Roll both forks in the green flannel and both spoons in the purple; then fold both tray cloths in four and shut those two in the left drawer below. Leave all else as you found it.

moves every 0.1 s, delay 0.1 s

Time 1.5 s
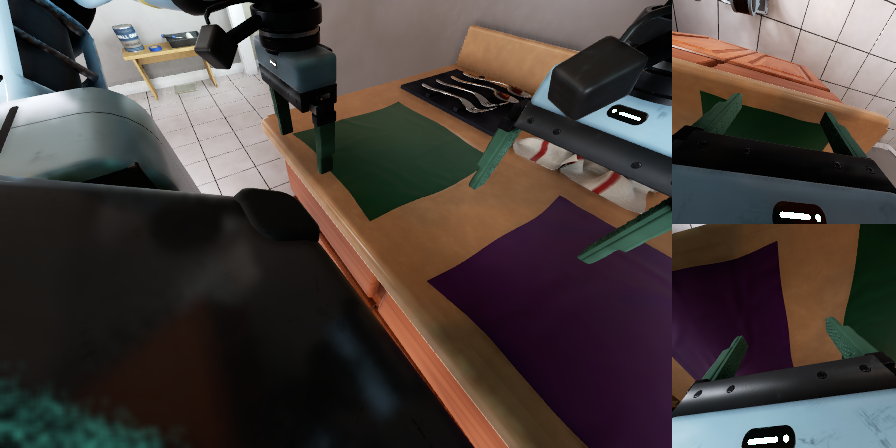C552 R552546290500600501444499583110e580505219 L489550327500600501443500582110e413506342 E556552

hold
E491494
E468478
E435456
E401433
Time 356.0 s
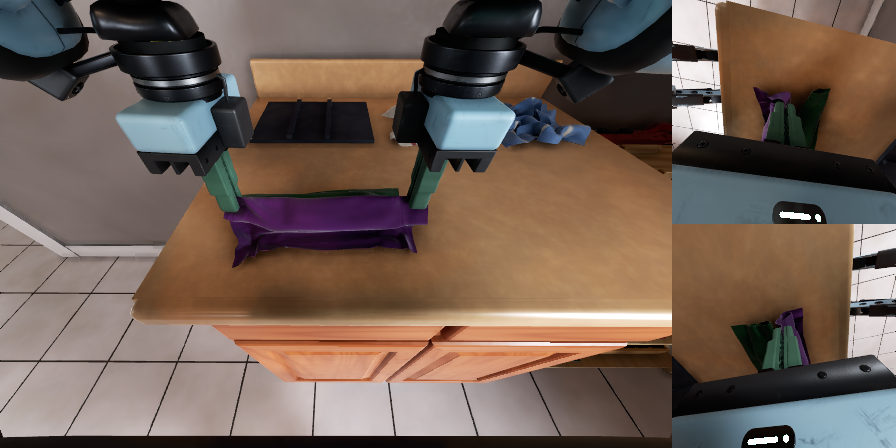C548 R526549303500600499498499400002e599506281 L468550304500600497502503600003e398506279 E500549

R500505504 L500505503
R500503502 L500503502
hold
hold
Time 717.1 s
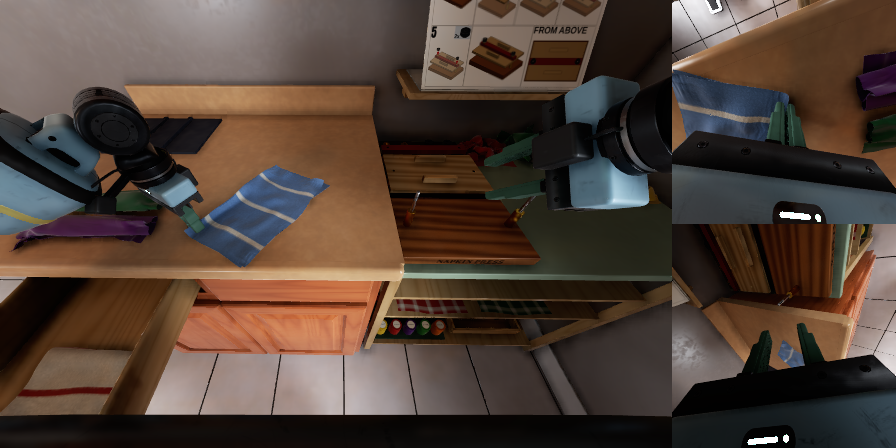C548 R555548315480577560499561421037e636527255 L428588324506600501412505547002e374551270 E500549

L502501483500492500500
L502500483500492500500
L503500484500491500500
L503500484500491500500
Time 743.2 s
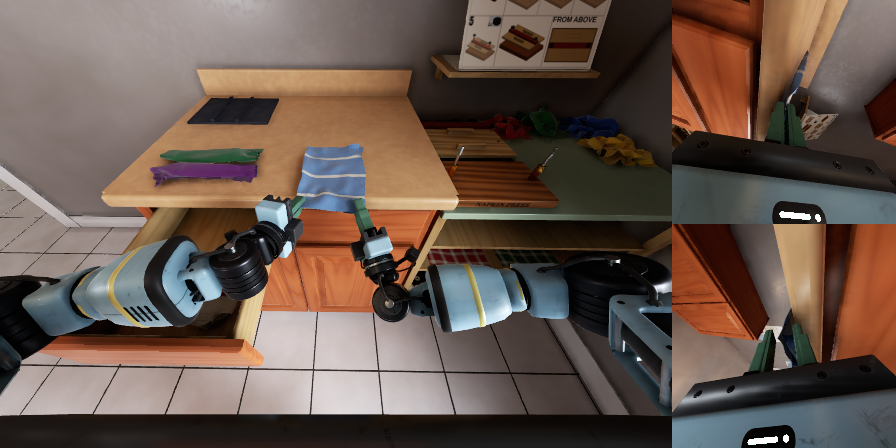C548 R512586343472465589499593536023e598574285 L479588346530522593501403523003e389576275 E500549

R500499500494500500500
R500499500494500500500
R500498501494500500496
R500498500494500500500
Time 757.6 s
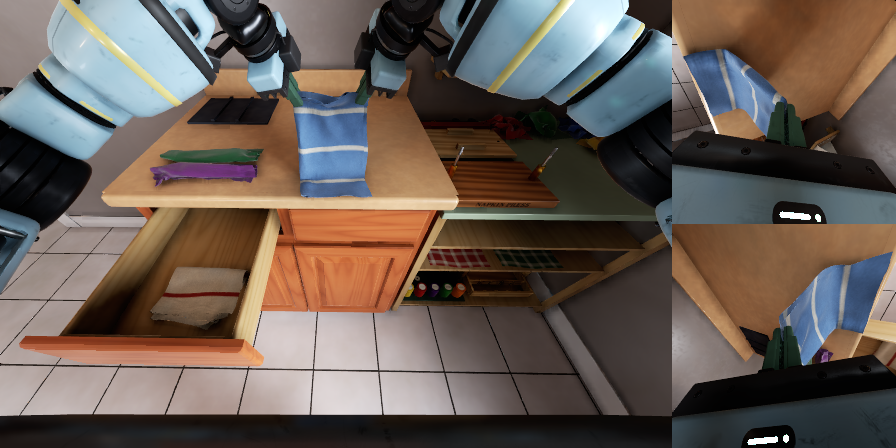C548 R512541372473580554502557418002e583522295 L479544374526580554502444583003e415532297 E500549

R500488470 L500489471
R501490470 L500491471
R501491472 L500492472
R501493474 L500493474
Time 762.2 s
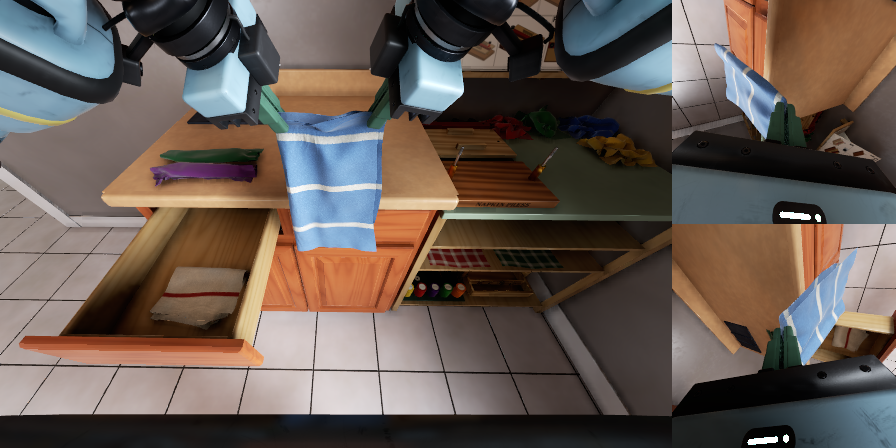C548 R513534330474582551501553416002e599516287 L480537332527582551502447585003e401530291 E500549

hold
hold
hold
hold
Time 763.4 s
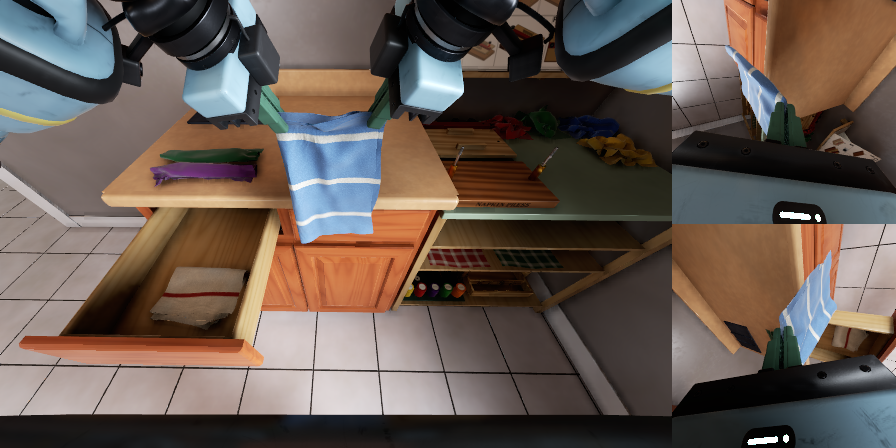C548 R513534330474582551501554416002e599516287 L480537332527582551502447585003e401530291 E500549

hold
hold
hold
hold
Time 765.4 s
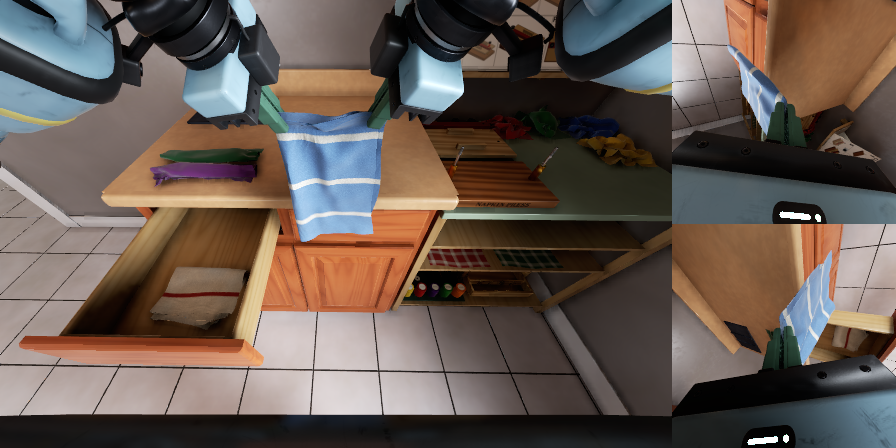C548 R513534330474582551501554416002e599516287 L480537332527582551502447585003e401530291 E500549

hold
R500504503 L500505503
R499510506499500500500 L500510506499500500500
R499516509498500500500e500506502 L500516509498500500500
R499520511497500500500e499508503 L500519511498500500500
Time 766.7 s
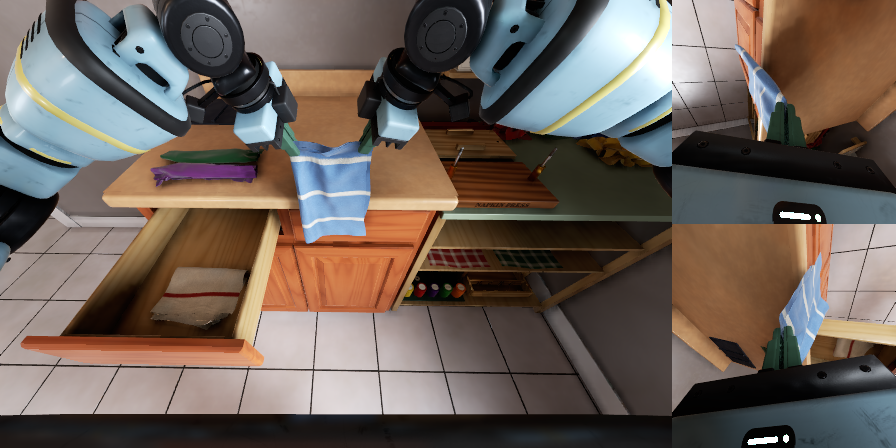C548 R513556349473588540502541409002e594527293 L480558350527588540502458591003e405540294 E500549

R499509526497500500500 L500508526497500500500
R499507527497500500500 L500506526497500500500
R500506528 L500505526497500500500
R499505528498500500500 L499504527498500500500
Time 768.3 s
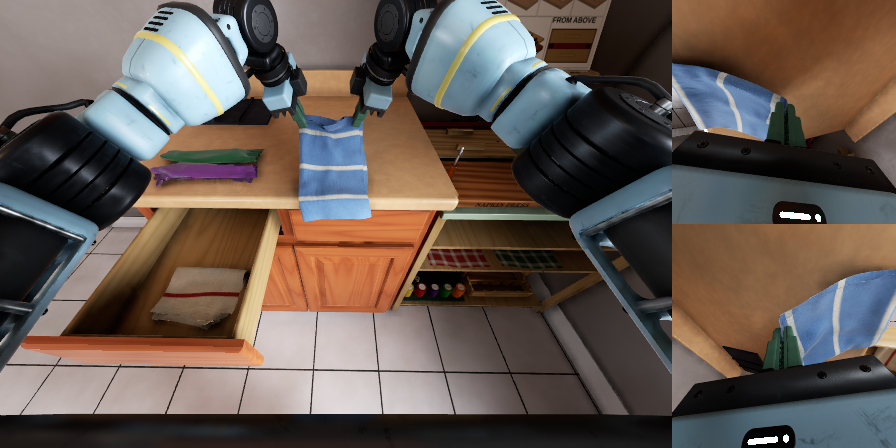C548 R512560385473588538502540409002e563529299 L479563387527588539501459591003e431535300 E500549

hold
hold
hold
hold
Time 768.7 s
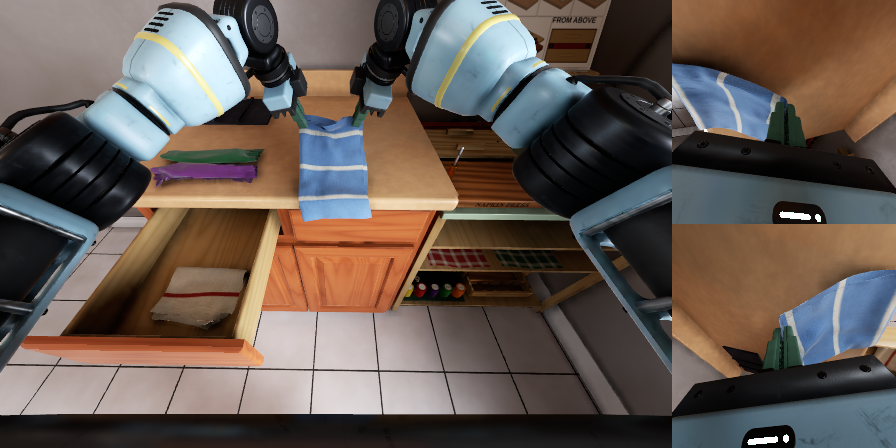C548 R512560385473588538502540409002e564529299 L479563387527588539501459591003e431535300 E500549

hold
hold
hold
hold
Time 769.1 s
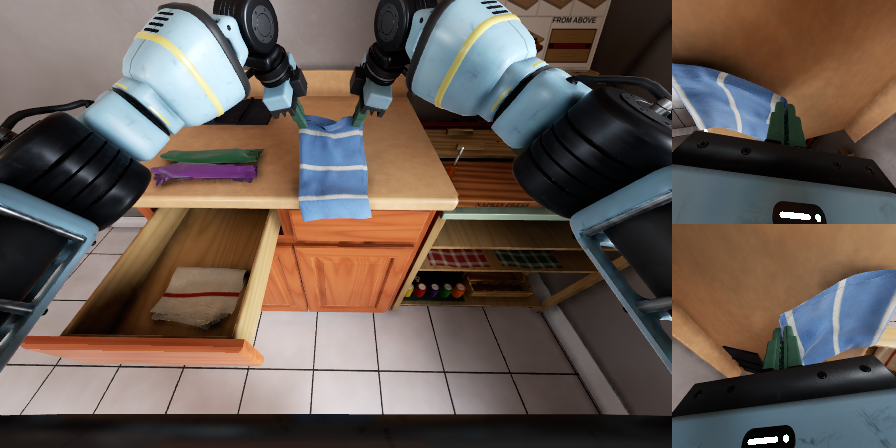C548 R512560385473588538502540409002e564529299 L479563387527588539501460591003e431535300 E500549

hold
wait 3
R500500502501500500500 L500500502501500501500
R500500504 L500500503
R500500504501500500500 L500500504501500500500
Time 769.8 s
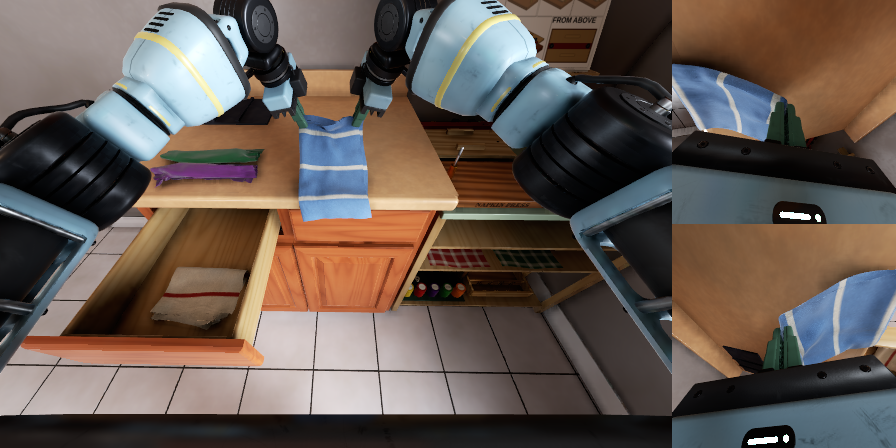C548 R512560386473588539502541409002e563529299 L479563387526588539502459591003e432535300 E500549

R500500504501501500500 L499500504501500500500
hold
R500500501501500500500
hold
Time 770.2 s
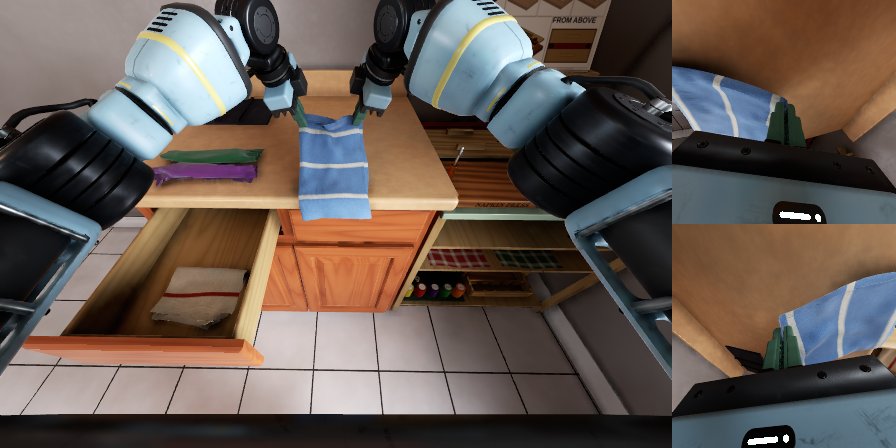C548 R512560387474588540501542409002e562529299 L478563388526588540502458591003e433535300 E500549

R500500500
L500500500
hold
hold
hold
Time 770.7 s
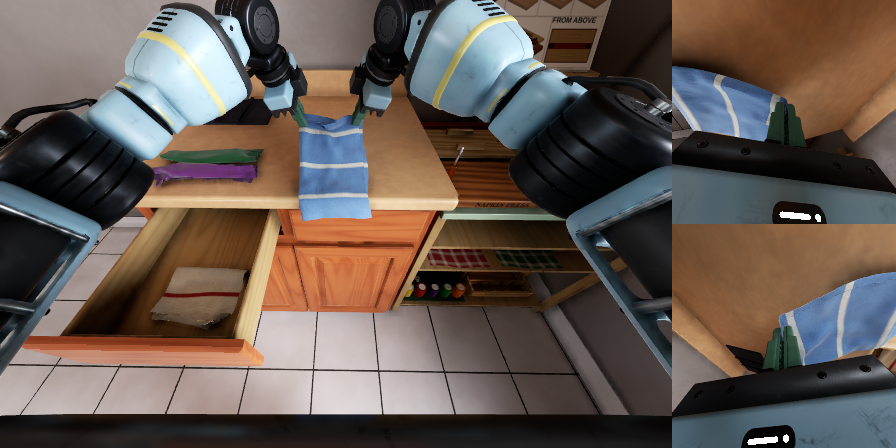C548 R512560387473587541502543410002e562529299 L478563388526588540502458591003e433535300 E500549

hold
R500503501501500500500 L500502501501500500500
R500506502502500500500 L500506503503500500500
R500509504505500500500e513504500 L500510505506500500500e487509499
R500511505508500500500 L500511506508500499500e483511499
R500513505509500501500 L500512505509500499500
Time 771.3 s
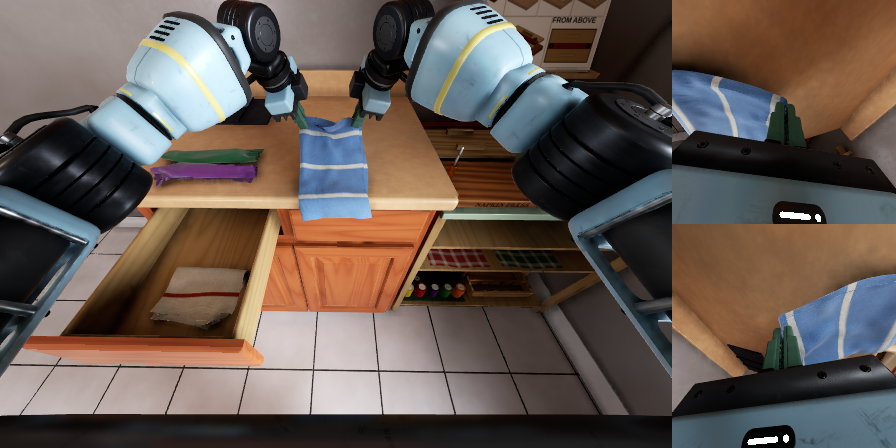C548 R512563388474585546502548412002e567531299 L478566390526585546502452588003e428538299 E500549

R500513506509499501500 L501512506509500499500
R500513507509500500500 L501513508510500499500
R500512507510500500500 L500512509511500499500
R499512507511500500500 L499511508511500499500
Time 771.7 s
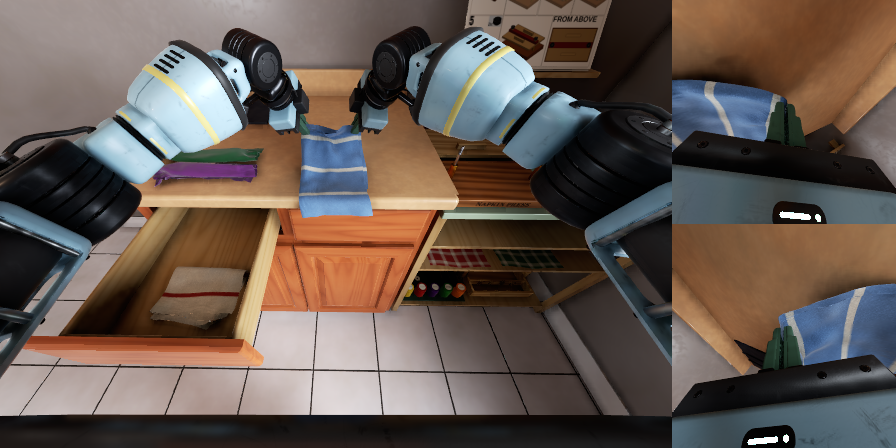C548 R512568391473578557501559420002e573536299 L478571393527577558501440580003e422544298 E500549

R499510507510500501500 L500510507510500499500
R499508506508499501500 L501508506507500500500
R500506505505500500500 L500506505505500500500
R500503502 L500503503
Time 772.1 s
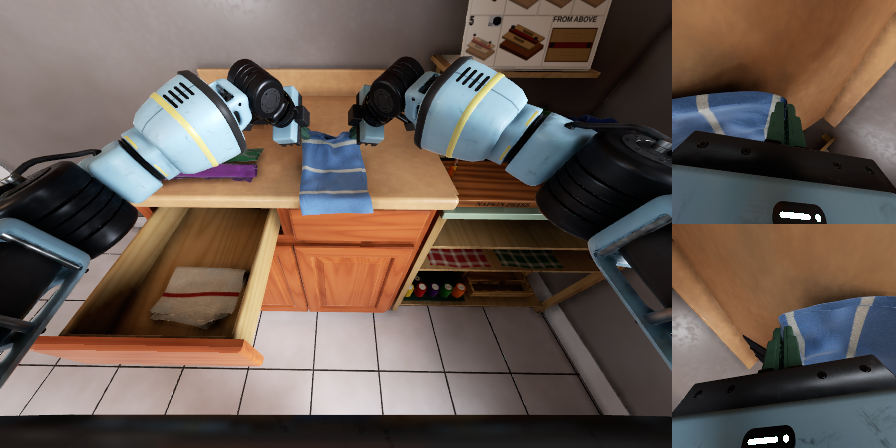C548 R512572394472569567501570428002e577539298 L479574395527569567501430572003e420549298 E500549

hold
R500500500 L500499500
hold
hold
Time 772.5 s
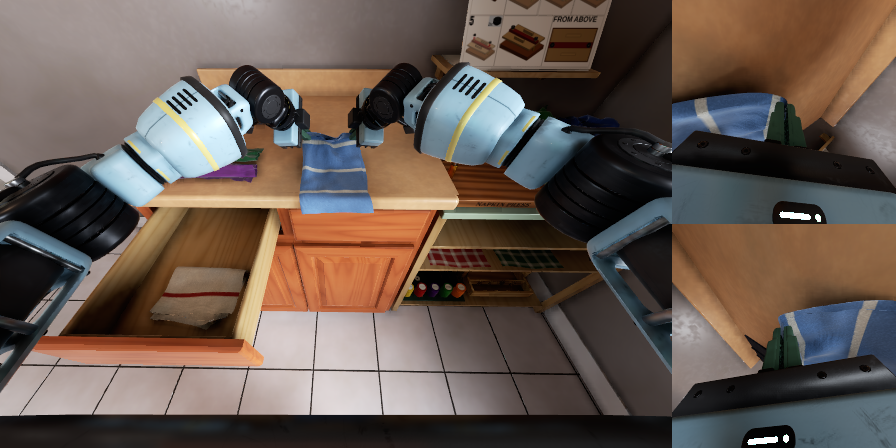C548 R511573394473569567501570429002e576540299 L478575396527568568501429571003e420549298 E500549

R500500501501500500500 L500500501
R500500502 L500500503501500500500
R501501504501500500500 L500500504
R501500504502500500500 L500500504501500500500
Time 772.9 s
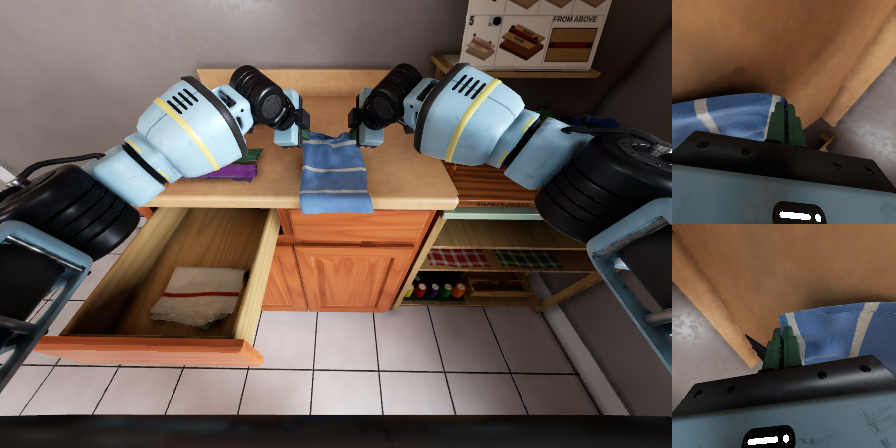C548 R511573395473568568501571429002e576540299 L478575397527568568501429570003e420549298 E500549

R500500504 L500500503501500500500
R501500503 L500500502
R500500502501500500500
hold
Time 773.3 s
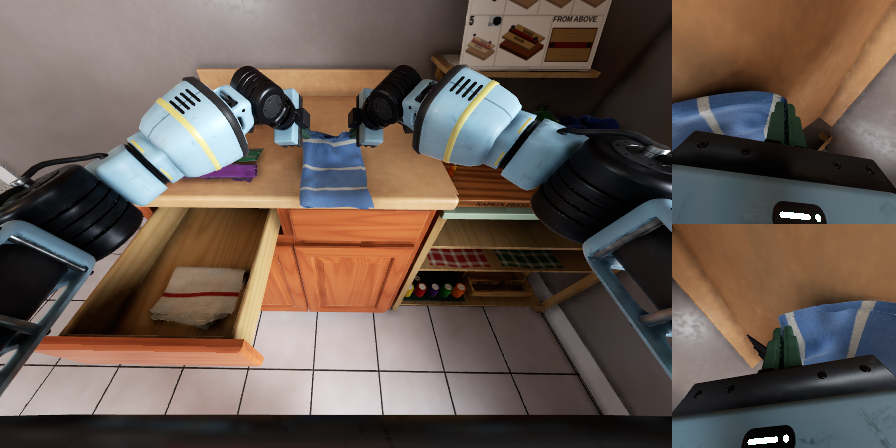C548 R512573396473567569501572430002e576540299 L478575398527567569501428570003e421549298 E500549

hold
hold
R500496497 L500496497
R500492493 L500492494
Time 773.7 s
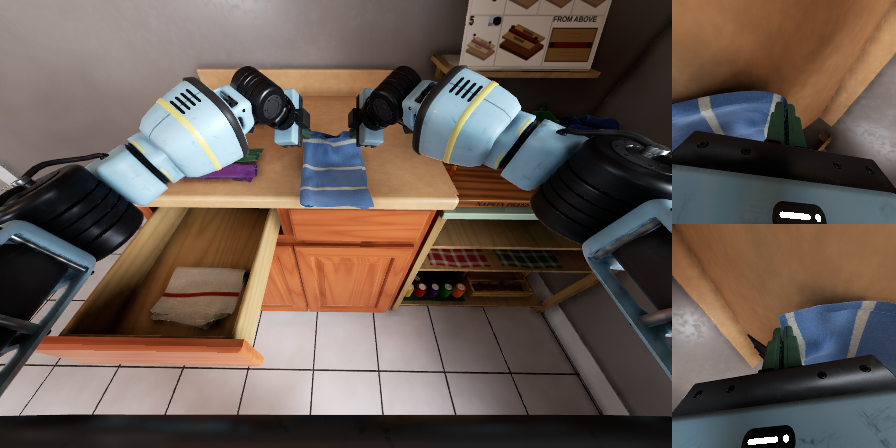C548 R512572396473567569501572431002e576540298 L478575397527567569501428570003e420549298 E500549

R501487489 L500487490501500500500
R500485486 L500485487
R500485484 L499485484501500500500
R500486482501499499500e515489496 L499486482502500500500
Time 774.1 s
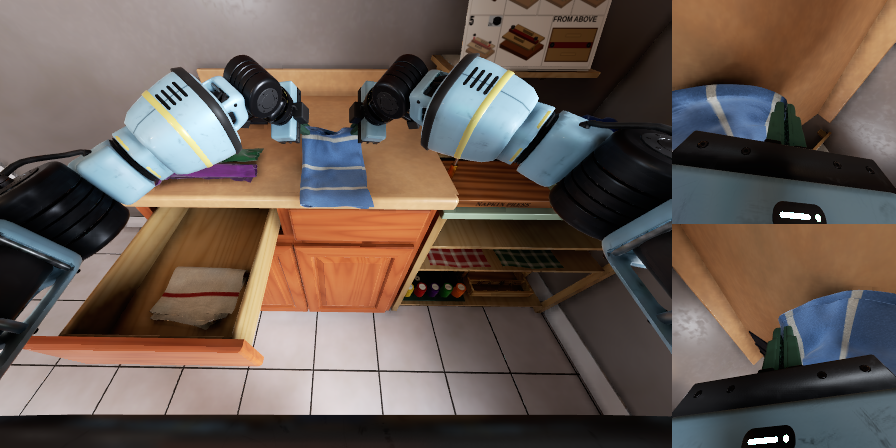C548 R512566390473567570501572431002e581537298 L478569392527566570501427569003e416547297 E500549

R500488480505499499500 L500488481505500500500
R500489478508500500500 L500490480508500500500e479501493
R501493477509500501500 L500493478510500500500
R501495476510500501500 L500494478510500500500
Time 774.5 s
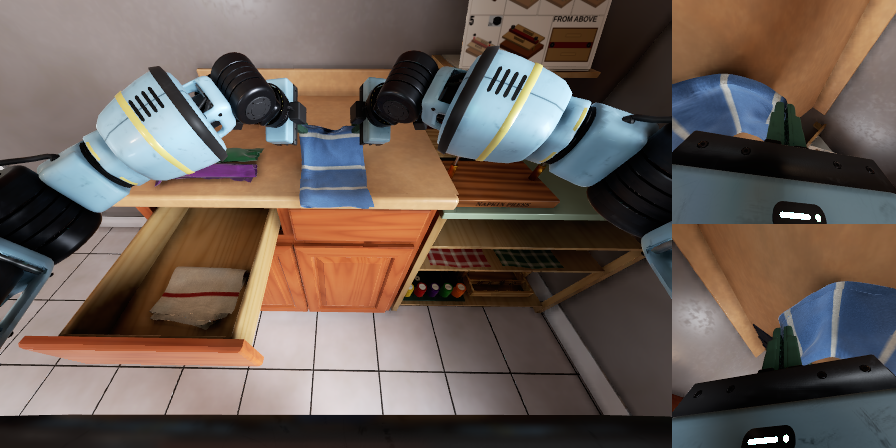C548 R512561381473559576501579439002e590535295 L478564383527558577501420560003e407548294 E500549

R500498476510500500500 L501498477510500499500
R500500476510500500500 L501500477510500499500
R501503477510500500500 L500503478510500500500
R501505477510500500500 L500504478511500500500
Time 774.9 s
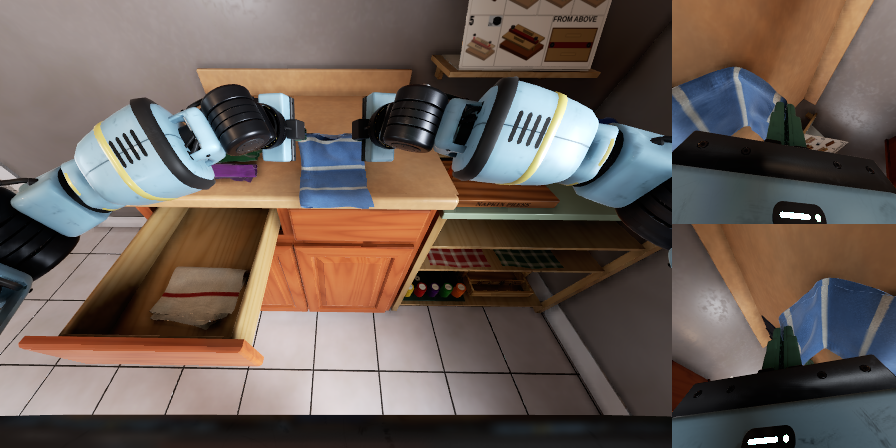C548 R512561371473547584501588452002e598539292 L479563373527546584501412548003e400553290 E500549

R500507477510500500500e511511495 L500506478510500499500
R500508477510500500500e510511495 L500508479510500499500
R500510479509500500500 L500510480509500500500
R501513480507500500500 L501512481507500500500
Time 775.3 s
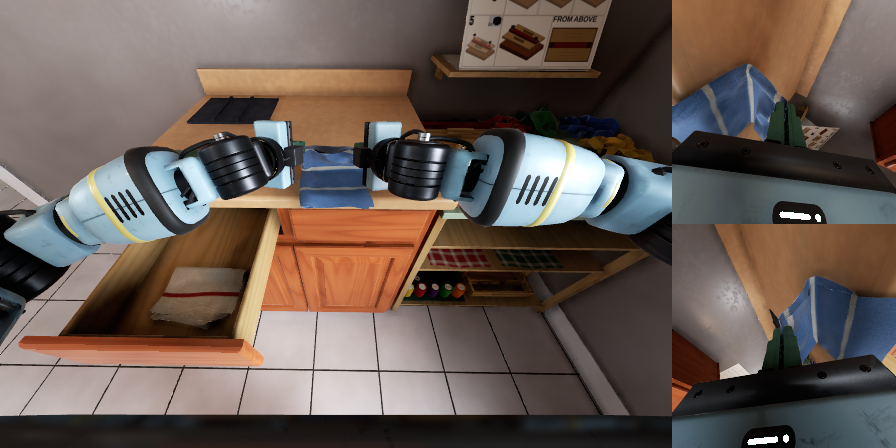C548 R513565361473534590501594465002e602544290 L479567364527533590501406534003e395560286 E500549

R500515481506500500500 L500514483506500499500
R500516483506500500500 L500516484507500499500
R500516485506500500500 L501516485506500500500
R500516487505500500500 L501515487505500500500
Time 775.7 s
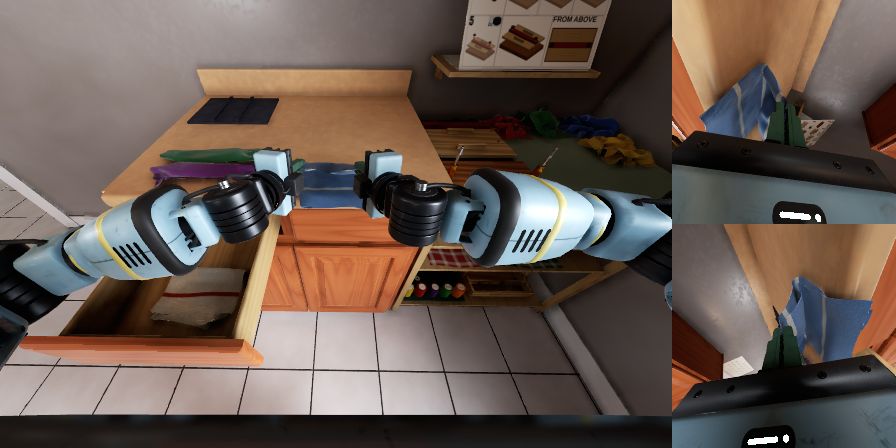C548 R513571353473526593501596474002e604552288 L479573356527525593501403526003e393568282 E500549

R500513490504500500500 L500513491504500500500
R500511493 L500511494
R500506496501500500500 L500506496501500500500
R500502499
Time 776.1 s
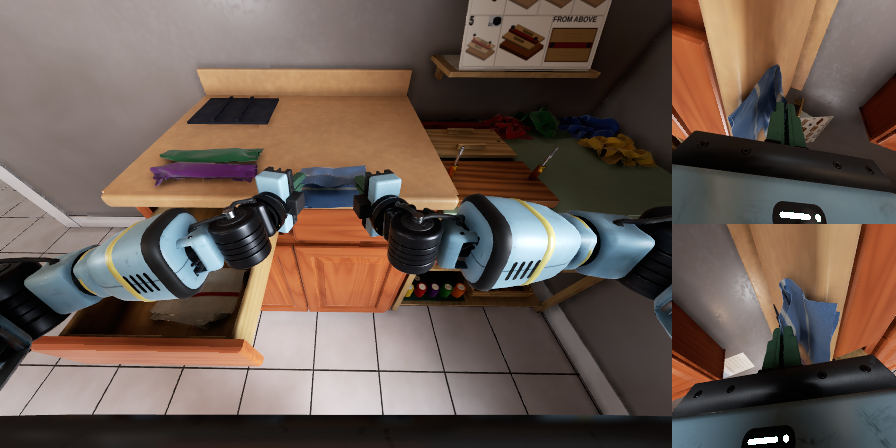C548 R513576350473522594501597477002e604556287 L479578353527521594501402522003e392572279 E500549

hold
hold
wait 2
R500501499 L500501499
R500503497501500500500 L500503498
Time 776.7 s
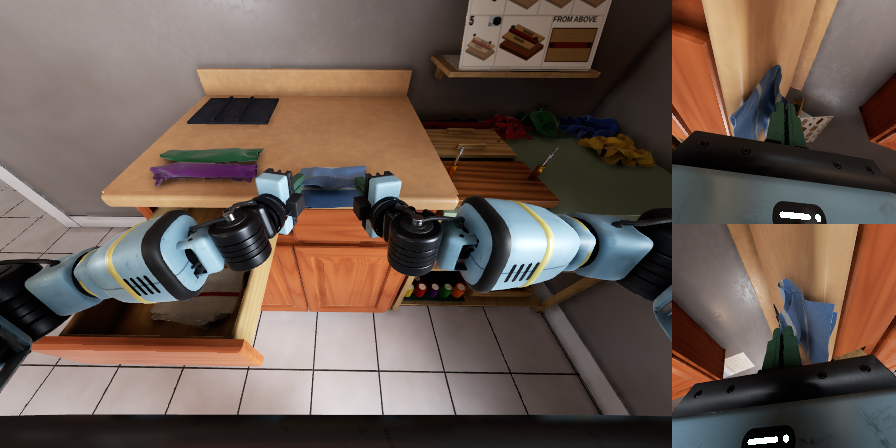C548 R513576350473522594501597477002e604556287 L479578353527521594501402522003e392572279 E500549

R500506495502500500500 L500506497501500499500e499502498
R500507495502500501500 L500507496502500499500
R500508494502500501500 L500507495502500499500
R501508494502500500500e500503499 L500508494502500500500
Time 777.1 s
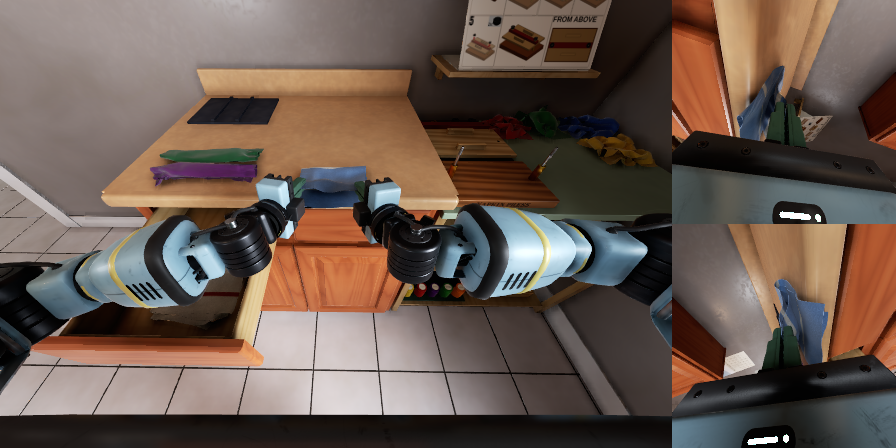C548 R513578348472520594500598479002e604560286 L479580351528520594500402520003e392574278 E500549

R501508495502500500500e500503499 L500508495502500500500
R500507496502500500500 L500508496502500500500
R500508496 L500507497
R500505497 L500505497501500500500
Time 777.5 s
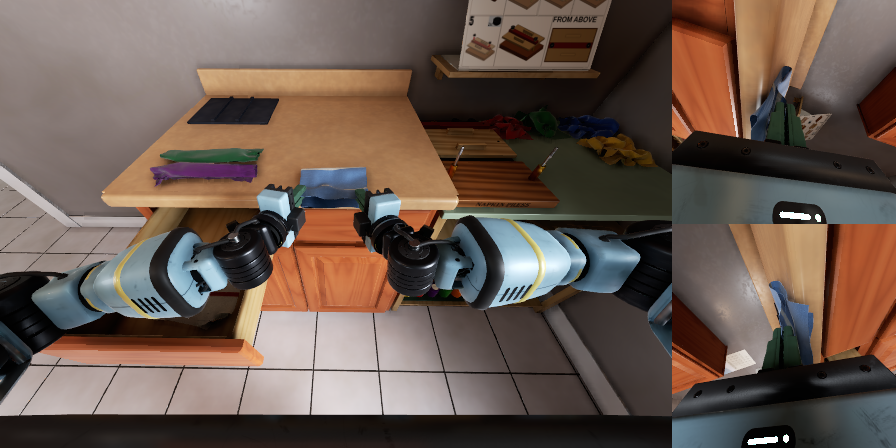C548 R513582346472517595500598482002e604561286 L480584349528517594500402518003e391577276 E500549

L500502499
hold
hold
R500500500 L500500500
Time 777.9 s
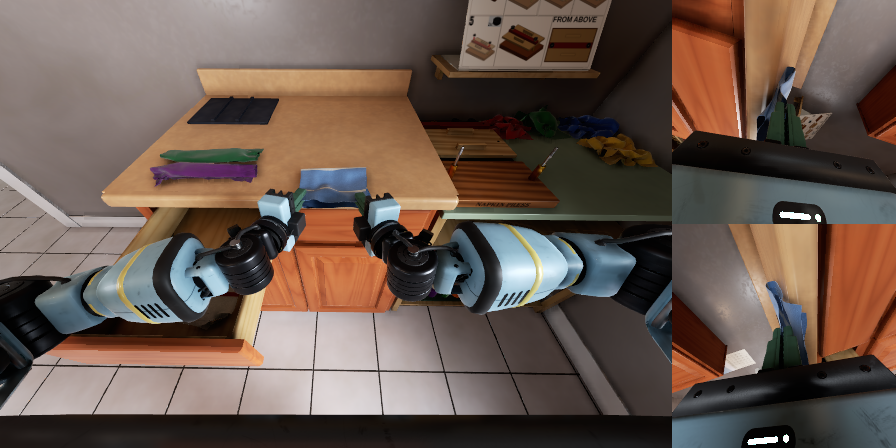C548 R513583345472517595500598482002e604562286 L480585349528517595500402517003e391577276 E500549

hold
R501501500501500500500
R502501499501499500500
R503501499
R503501500
R502501500
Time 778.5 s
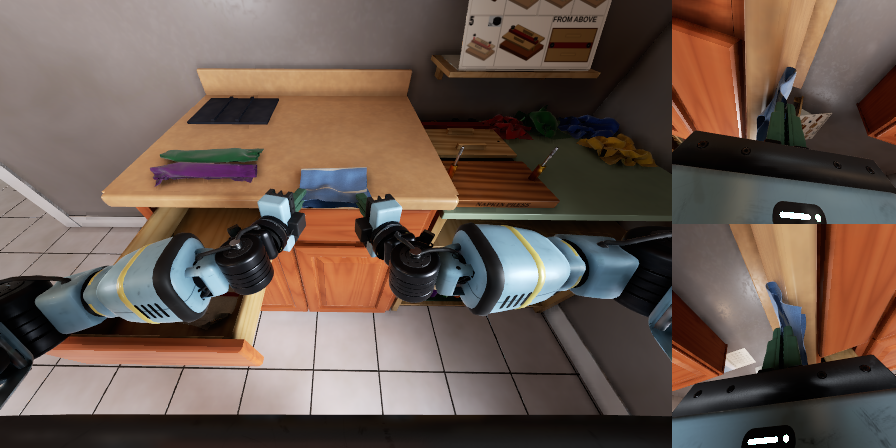C548 R514583345472516594500599483002e606562285 L480585349528517595500402517003e391578276 E500549

hold
hold
R500499500500500500510
R500497501500500500513
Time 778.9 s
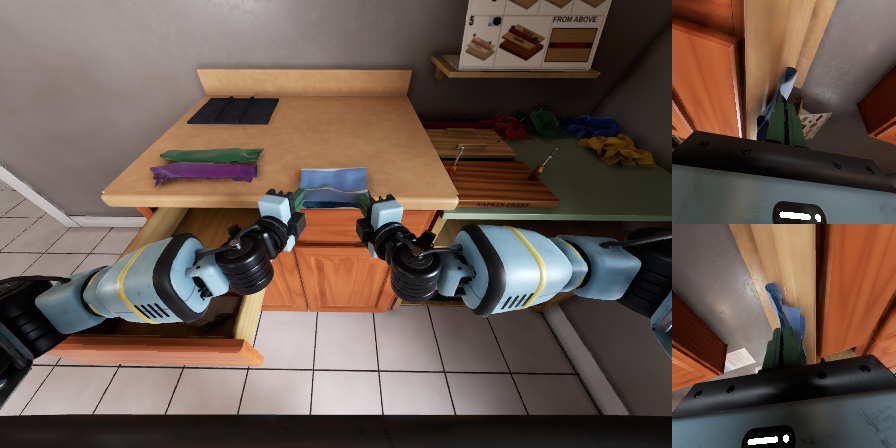C548 R514583345472517594500599483011e606562285 L480585349528517595500402517003e391578276 E500549

R501496501
R501496501500500500505
R500496501
hold
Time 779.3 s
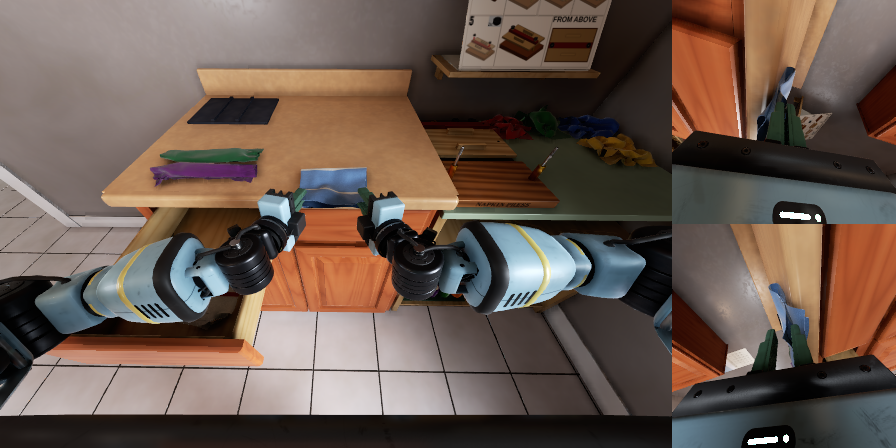C548 R514582345472517594500599483020e606561285 L480585349528517595500402517003e391578276 E500549

R500499500
R500499500
hold
hold
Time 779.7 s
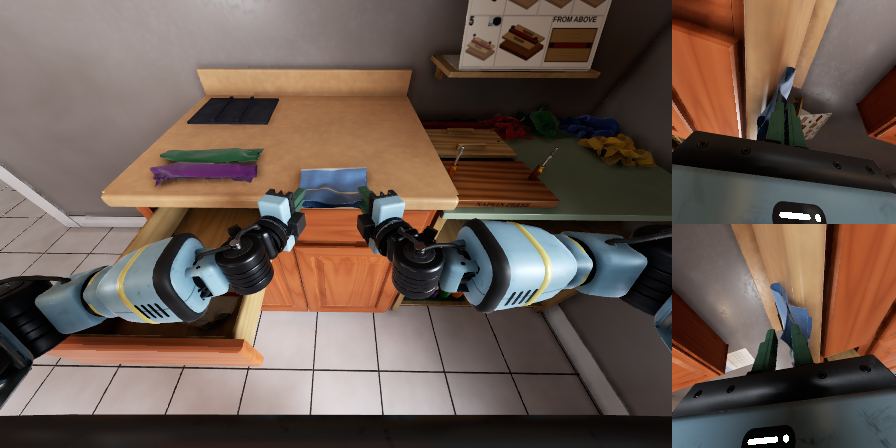C548 R514581345472517594500599483020e606561285 L480585349528517595500402517003e391578276 E500549

hold
R500500496
R501500492500500500503
R502500489501500500500
R502500487501500500508
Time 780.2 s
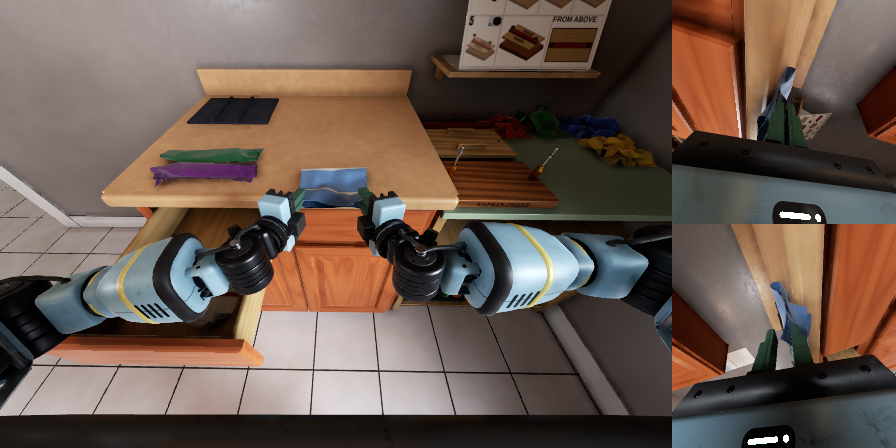C548 R515581343472516594500599483023e607562284 L480585349528517595500402517003e391578276 E500549

R502502487502500500500
R501504489503500500520e501504498
R501508492504500500500
R500510495504500500513
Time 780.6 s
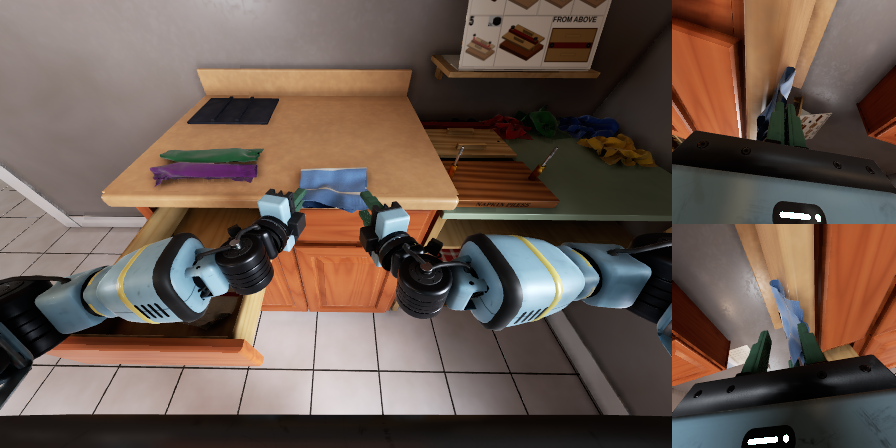C548 R515582338471513595500599487051e607564283 L480585349528517595500402517003e391578276 E500549

R500511497503500500500
R500508499503500500500
R500505499
R500502500
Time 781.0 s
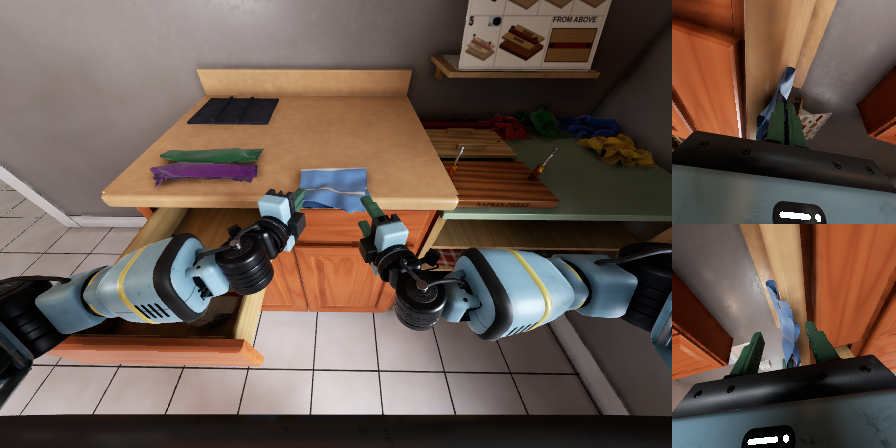C548 R515586337472508596500600491058e607567282 L480585349528517595500402517003e391578276 E500549

hold
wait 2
R498501501
R496501502500500500497
R496501503501500500500
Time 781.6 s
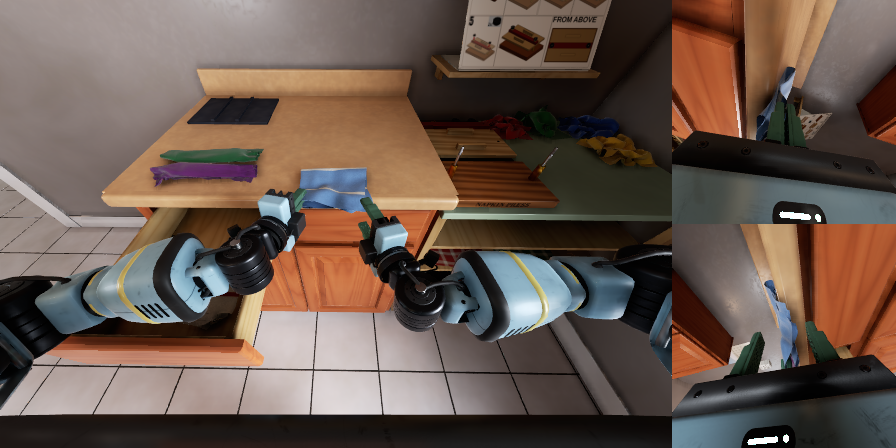C548 R515587337471508595500600491058e606568282 L480585349528517595500402517003e391578276 E500549

R496501504
R496502504
R496502504501500500500
R497501505
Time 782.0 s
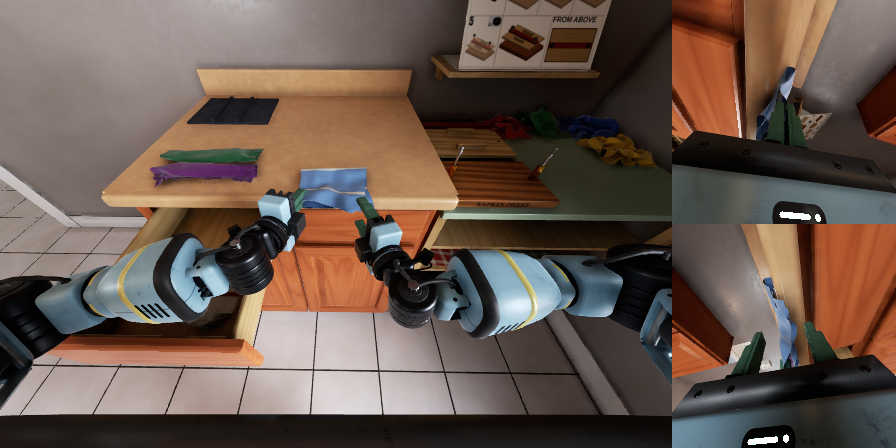C548 R513587339472507596500600493055e604569283 L480585349528517595500402517003e391578276 E500549

R497501505
R497500505501500500500
R498500505
R498500505501500500500
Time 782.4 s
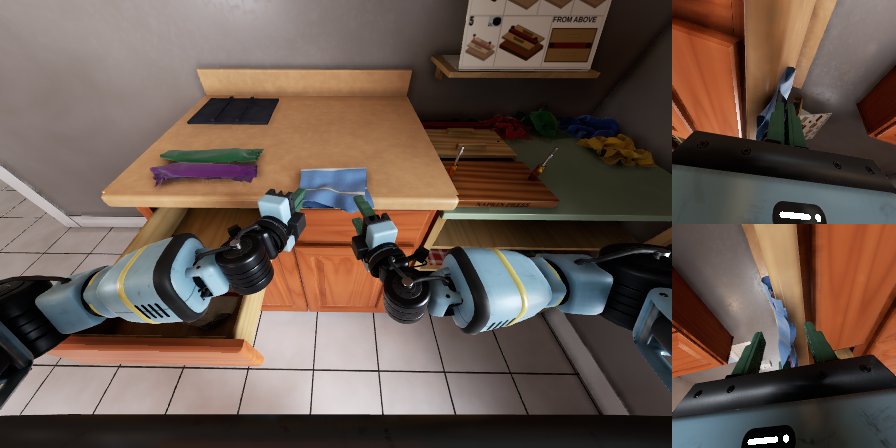C548 R512588341472506596500600494055e603569284 L480585349528517595500402517003e391578276 E500549

R498500505e497497503
R498500506501500500500
R498500506
R498501505
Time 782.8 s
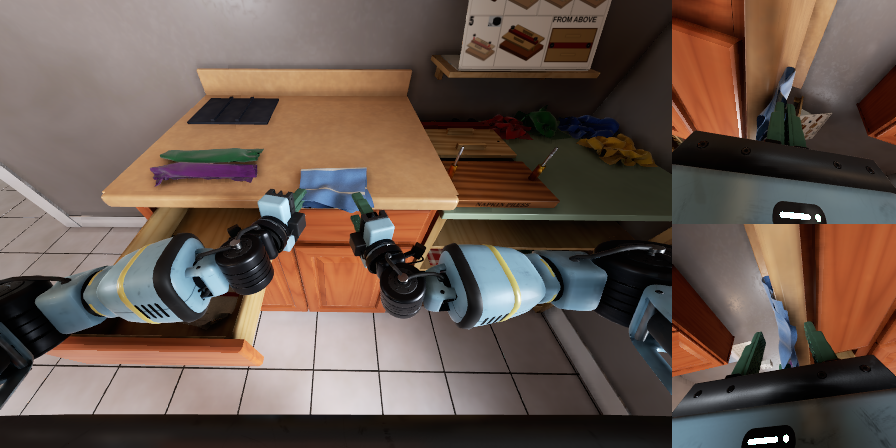C548 R511588344472505596500600495055e602568285 L480585349528517595500402517003e391578276 E500549

R498501505501500500500
R499500506
R499500505
hold
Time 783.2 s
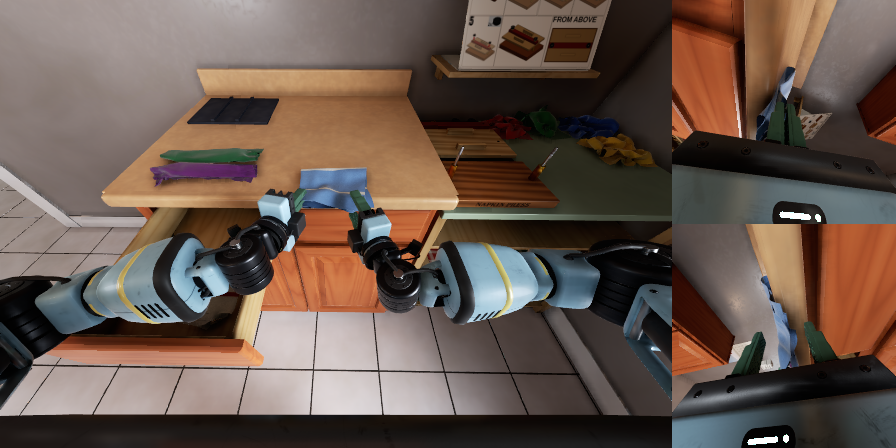C548 R510588346472504596500600496055e601569285 L480585349528517595500402517003e391578276 E500549

hold
R500500500500500500493
R500498500501500500500
R500496499502500500477
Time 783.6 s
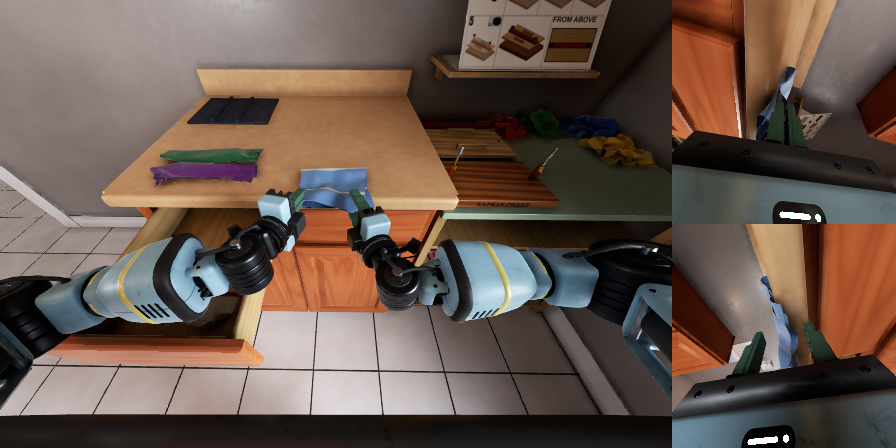C548 R510588346472503596500600497048e601569285 L480585349528517595500402517003e391578276 E500549

R500495499502500500500
R500494499502500501490
R500494499502500501500
R500496499
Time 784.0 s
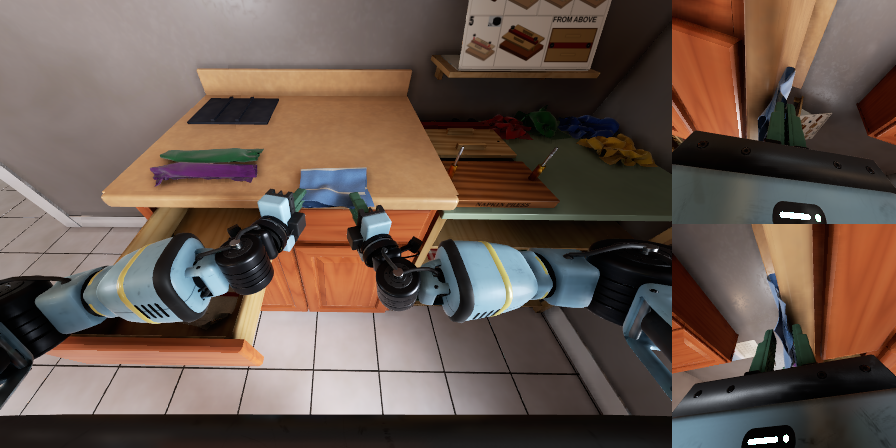C548 R510585346472500596499600500024e601569285 L480585349528517595500402517003e391578276 E500549

R500497500
hold
hold
R500500500500500500494
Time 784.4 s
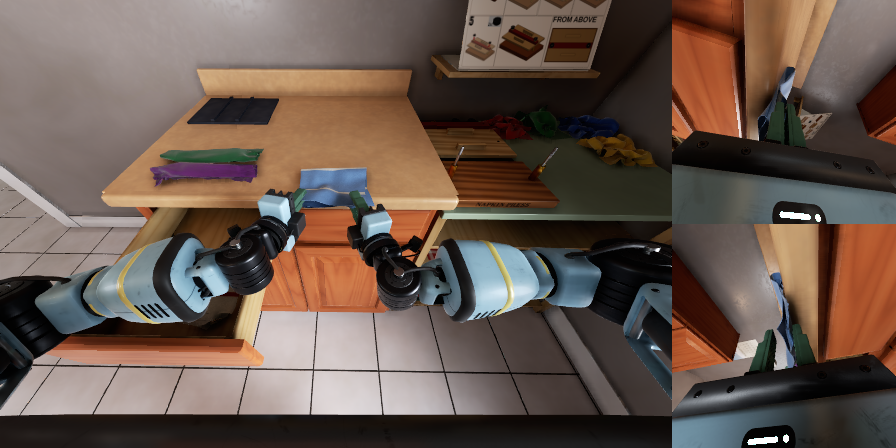C548 R510584346472500596500600500024e601568285 L480585349528517595500402517003e391578276 E500549

R500501500
R500502500500500499489
R500504500
R500504500500500500495
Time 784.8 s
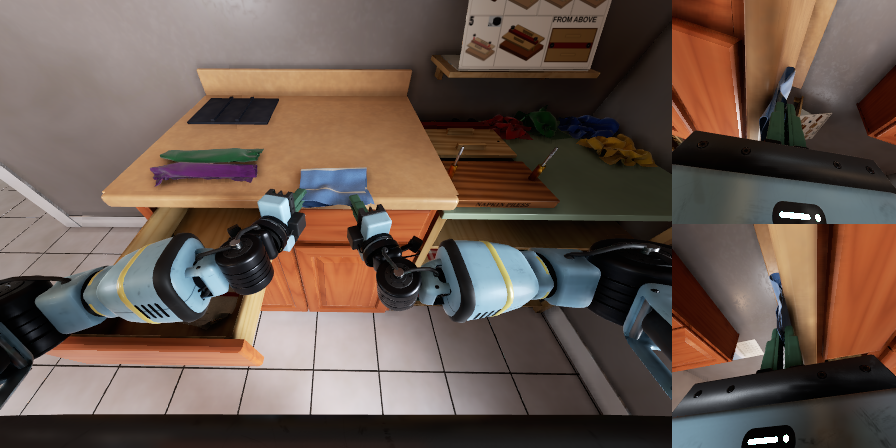C548 R510585346472500596500600500005e601569285 L480585349528517595500402517003e391578276 E500549

R500504500
hold
R500501500
hold
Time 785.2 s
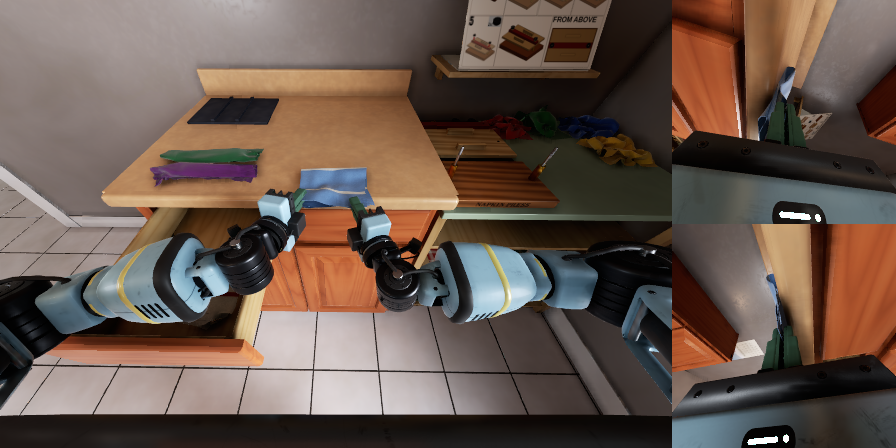C548 R510586346472500596500600500003e601569285 L480585349528517595500402517003e391578276 E500549

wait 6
L500499500500500500510
L500498500500501500513
L500497500
L499496500500501500505
